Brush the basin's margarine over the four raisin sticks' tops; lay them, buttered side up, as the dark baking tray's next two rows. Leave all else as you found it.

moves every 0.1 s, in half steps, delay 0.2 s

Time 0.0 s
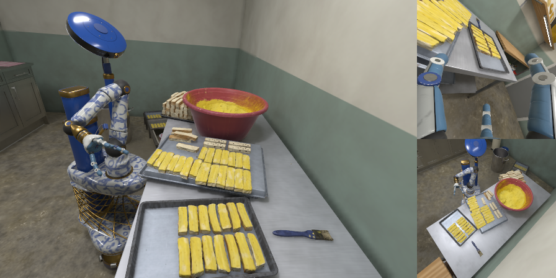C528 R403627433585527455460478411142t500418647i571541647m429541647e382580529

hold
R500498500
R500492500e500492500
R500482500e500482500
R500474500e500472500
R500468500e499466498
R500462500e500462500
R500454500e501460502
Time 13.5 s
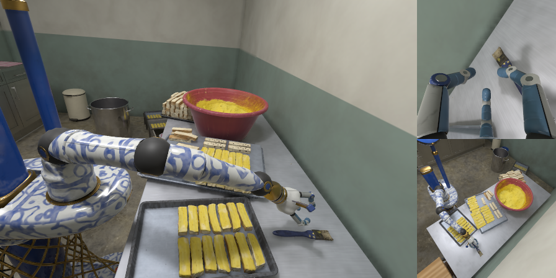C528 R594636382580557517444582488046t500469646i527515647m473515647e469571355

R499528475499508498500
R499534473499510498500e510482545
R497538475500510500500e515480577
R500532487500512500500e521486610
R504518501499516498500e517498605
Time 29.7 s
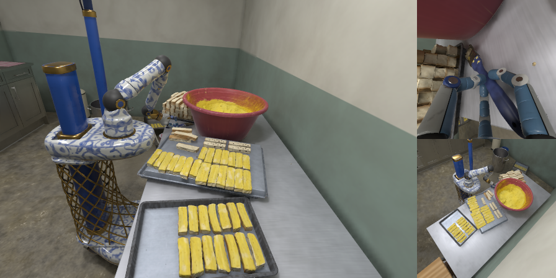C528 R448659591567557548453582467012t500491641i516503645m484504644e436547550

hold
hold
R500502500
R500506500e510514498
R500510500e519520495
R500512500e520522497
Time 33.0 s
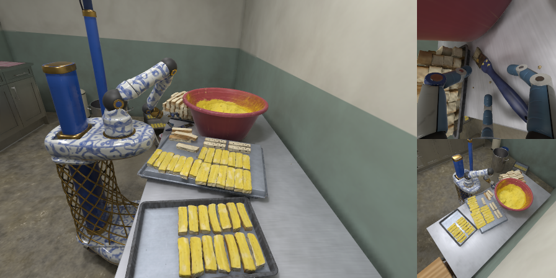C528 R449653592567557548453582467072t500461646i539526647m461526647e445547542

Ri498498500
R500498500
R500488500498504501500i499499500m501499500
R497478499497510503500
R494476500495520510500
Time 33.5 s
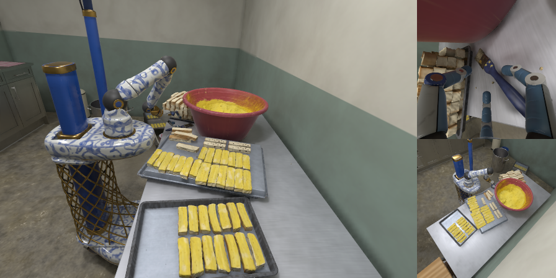C528 R449652592567557548453582467062t500461646i534520647m466520647e444546542

R494480500492532518500
R492486501489540523500
R490492502491546527500
R488496502493548528500
R490496502494550530500
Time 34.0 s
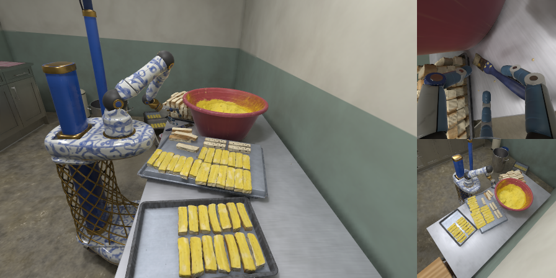C528 R448647591567569526435572477061t500461646i533519647m466520647e441540540

R492498501496550531500
R494500500500548530500
R494502500504546528500
R493502498506548530500e527518482
R493502498508548529500
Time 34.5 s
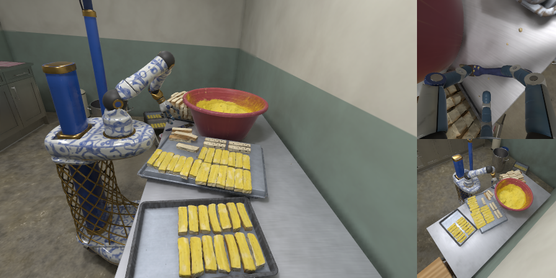C528 R444647591550586496414550511061t500461646i533519647m466520647e444541538

R495502498510548528500
R497504497512546528500
R498506494514546527500
R499506496515546524500e534514460
R499508496516542522500
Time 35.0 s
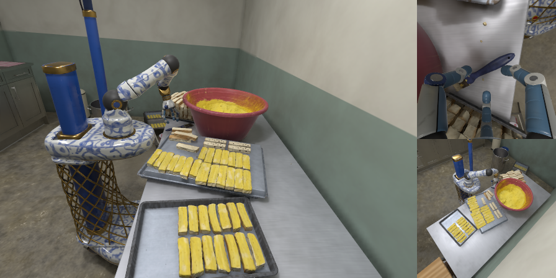C528 R442648590524596488417527549061t500461646i533519647m466520647e450544533

R501512497516536520500
R503516497514528516500
R501520497510518509500
R499522498504510505500
R500516500501506504500
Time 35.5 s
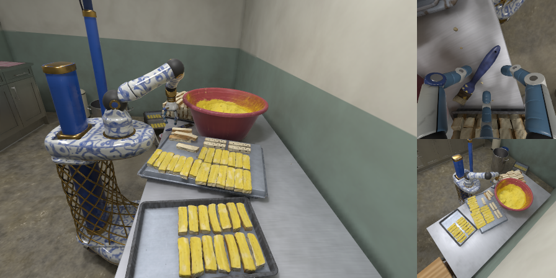C528 R441651590502600497438503578061t500461646i533519647m466520647e458547523

hold
R500500500502500499500
hold
hold
hold
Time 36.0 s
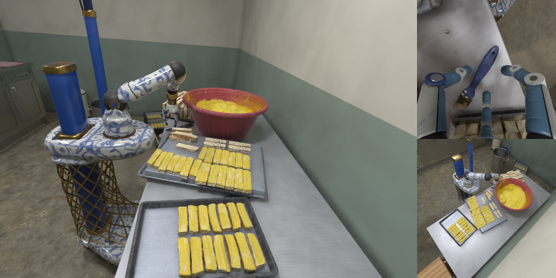C528 R441655590500600500442500581061t500461646i533519647m466520647e459549522

R499502496
R495506493
R495508493500498500500
R497508492
R497508492
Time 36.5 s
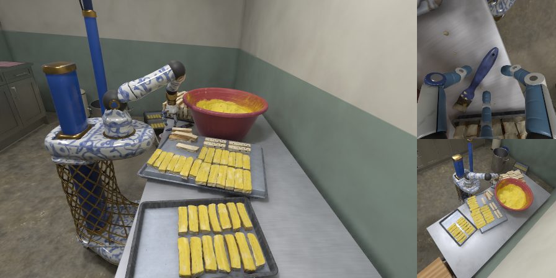C528 R441656589500600500441500581061t500461646i533519647m466520647e459549522

R498508494
R497510499
R498510501
R500510500
R500510500
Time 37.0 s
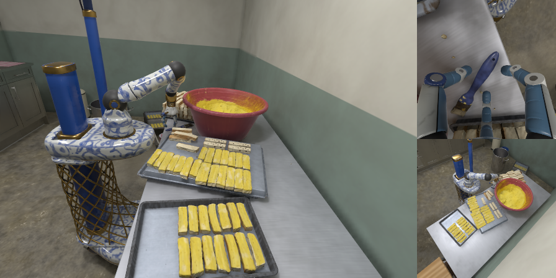C528 R440658588500600500441500581061t500461646i533519647m466520647e459550522

R500512500
R500512500
R499510498
R501510497
R500510500
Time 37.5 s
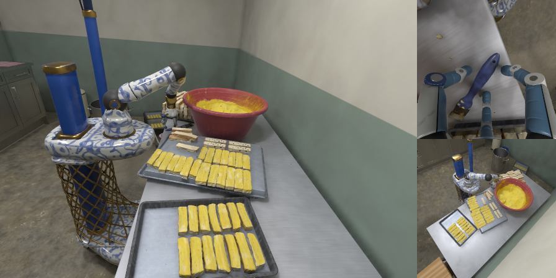C528 R440662588500600500441500581061t500461646i533519647m466520647e459552524

R501510502
R500500500
Ri500501500
hold
hold
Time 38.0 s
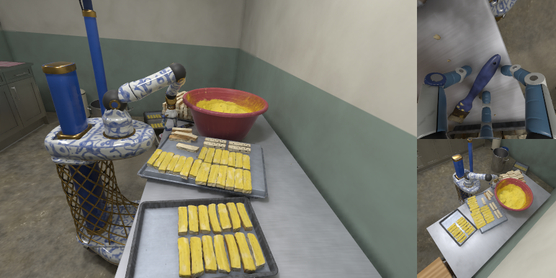C528 R440663588500600500441500581061t500461646i533519646m466519647e459552524

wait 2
Rt500503500i497499500m503498500
Rt500505500i496498500m504498500
Ri496498500m504498500
Rt500505500i496498500m504498500
Rt500505500i496498500m504498500
Rt500505500i496498500m504498500
Rt500505500i496498500m504497500
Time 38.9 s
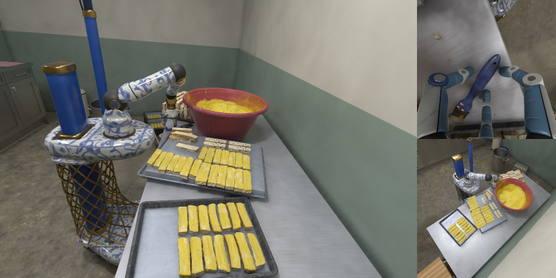C528 R440663588500600500441500581051t500467646i529517646m471517647e459552524

Rt500505500i496498500m504497500
Rt500505500i496498500m504497500
Rt500505500i496498500m504498500
Rt500505500i496497500m504498500
Rt500501500i499499500m501499500
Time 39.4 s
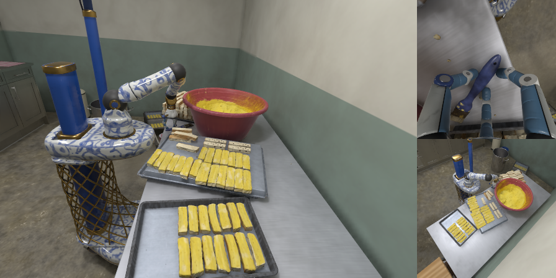C528 R440663588500600500441500581037t500475647i523514647m476513647e459552524

Rt500512495i486491493m515491493
Rt500522489i473484484m527484484
Rt500528484i468480477m532481478
Rt500529483i478481483m521482484
Rt500533481i489481490m511481490
Rt500530483i491481491m509480491
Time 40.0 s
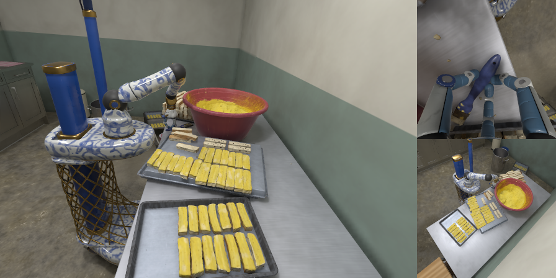C528 R440663588500600500441500581016t500476647i506511640m494511640e459552524

Rt500531483i491480491m509479491
R499496498
R494482496t500531482i492479490m508478490
R486464490500498500500
R475438484497494499500t500532481i494479491m507478490
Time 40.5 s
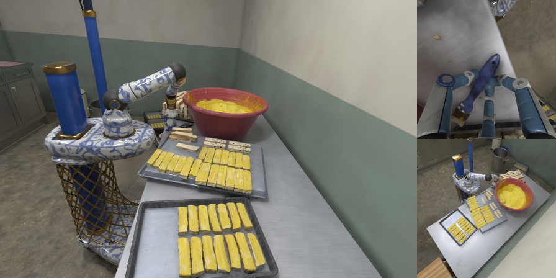C528 R440662588500600500441500581016t500476647i506510641m494510641e459551524

R468416482494488496500i495479492m506478491
R470406487488476491500e469448492
R476402498483464487500t500533480i497479492m504477491e468458505
R486406507480456486500
R494412513479454484500t500534480i499479493m503477492
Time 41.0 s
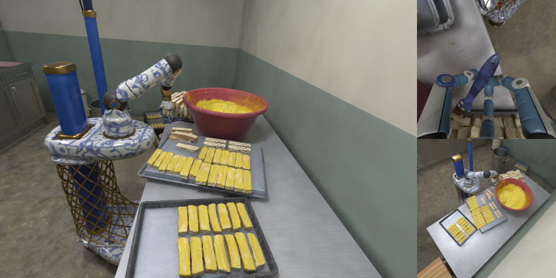C528 R433642584505600495431507572016t500475647i506509641m493509641e452538521

R502416516481454482500m502477492
R509416518482454481500t500535479i500479494m501477492
R515416518482452481500e471478513
R524416519482452481500e475480507
R535414521484454480500e475480503
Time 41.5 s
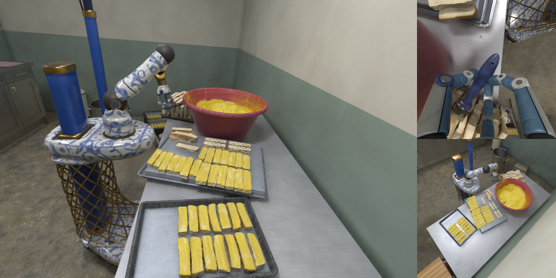C528 R434618588526596485411529534015t500474647i506508641m493508642e443530525

R547412519482454481500
R560410519481452482500i501479494m501478493
R571412519481454482500
R583416519481454482500
R595420515481454482500e504494482
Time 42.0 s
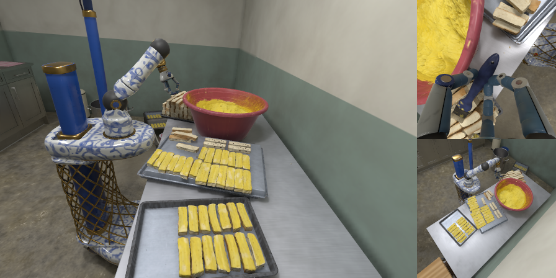C528 R447594593547587487412545487016t500474647i506508641m493509642e438524523

R600428513481454483500
R607438512481454483500t500536478m500478493
R610448511481452482500
R613458508481452482500
R615470505481452483500
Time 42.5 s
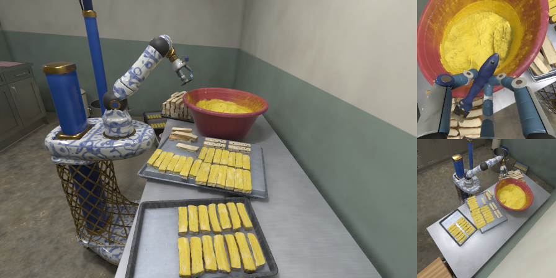C528 R474575597563578495434550445016t500474647i506508641m493509642e440523518

R614484503481452483500e533516467
R611500502481454482500e537522467
R609514501481454482500e537524467
R604530500479452482500e539528467
R599538498479452482500e539534467
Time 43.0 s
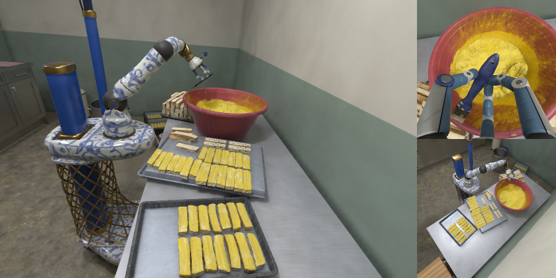C528 R501570599571569509467545417016t500474647i506508641m493509642e446527512

R595544498481454483500
R589546498482454485500
R582546498484452485500
R579546495484450485500
R575546494486452484500
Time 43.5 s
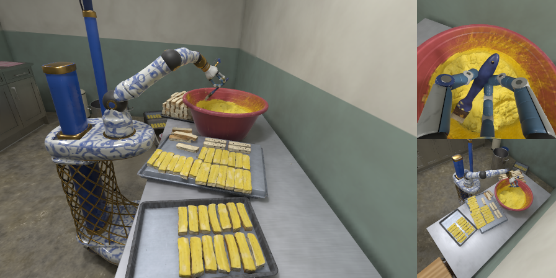C528 R530581599573562529516526405016t500474647i507508641m493509642e458538503

R567550497488456485500
R552554498493464488500
R539556496496474489500
R523548498498484494500
R508534499499492498500
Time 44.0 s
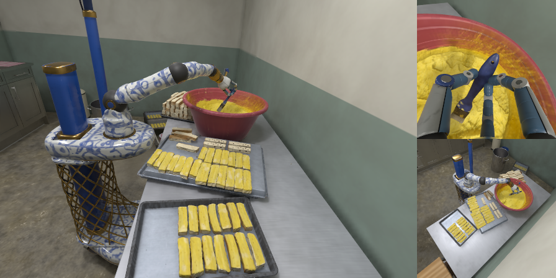C528 R547594599565558549553511416016t500474647i506508641m493509642e466551497

R502516499
hold
hold
hold
hold
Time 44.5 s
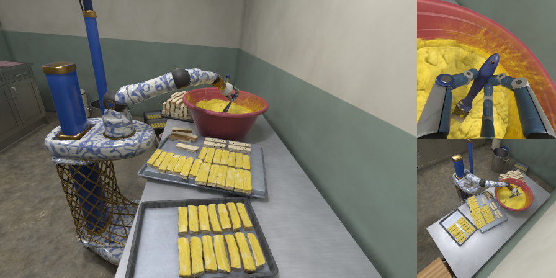C528 R549600599564557552558509419016t500474647i506508641m493509642e467554497

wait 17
R499502498
R499508498
R500510500
R500510500e506510498
R500510500
R500512500
R500512500
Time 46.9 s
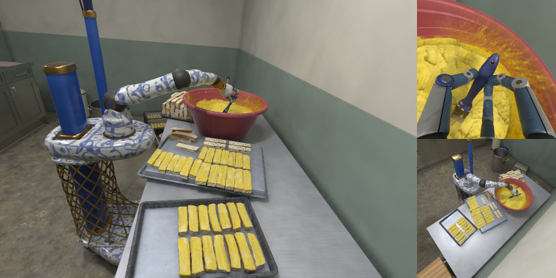C528 R549602599564557552558509419016t500474647i506508641m493509642e468555496

R500510500
R499510498
R500510500
R500510500
R500510500
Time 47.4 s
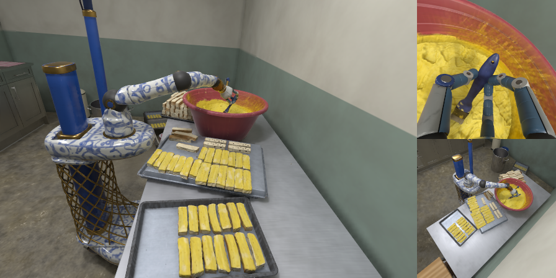C528 R549605599564557552558509419016t500474647i507508641m493509642e468557496

R499512498
R500512500
R500496500
hold
hold
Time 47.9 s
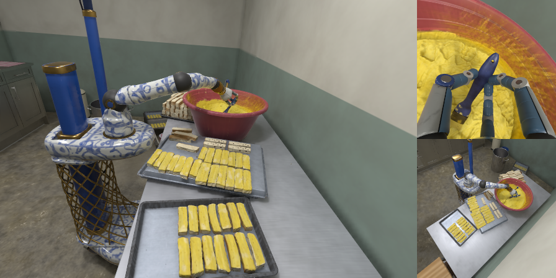C528 R549608599564557552558509419016t500474647i507508642m493508641e469558496

hold
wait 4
R510500505
R521500511
R524500515
R524496513m499478494
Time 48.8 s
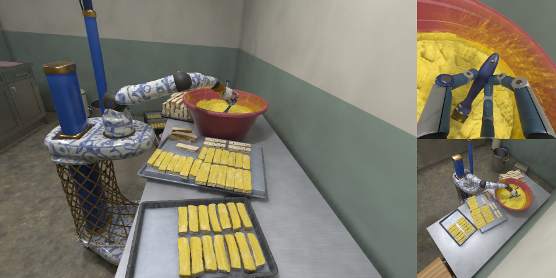C528 R550607599564557552558509419016t500474647i507508642m493508641e469558497

R518476502
R510454486500502500500
R500432460499506503500
R488416438498508505500
R477412423496510508500
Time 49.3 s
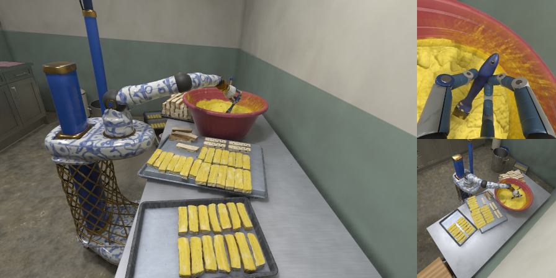C528 R555601599564558551557509418016t500474647i507508641m493509642e468556499

R469416414496512508500
R464422407495514510500e464440430
R463426403496514512500
R461432399496516512500
R458438396496516512500
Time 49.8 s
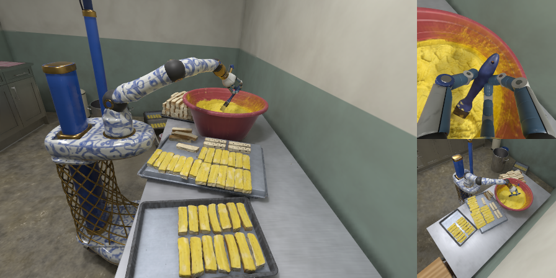C528 R548578576565563543547510413016t500474647i507508641m493509642e459539481

R456446395496518512500
R456456390496518512500
R453472387498520511500e440468434
R451486384498522511500
R452506385499526509500
